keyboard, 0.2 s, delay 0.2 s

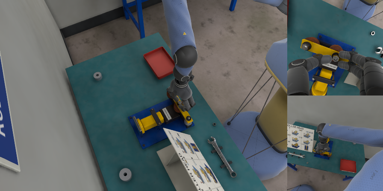R 91 1064 576, 0 100 0, 67 0 -74, 17, tips 0 -20 158, 15 19 161, -15 19 160. Base. Camera 1182, -7 86 51, 100 8 0

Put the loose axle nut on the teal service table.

> d1 f1 s1 e20
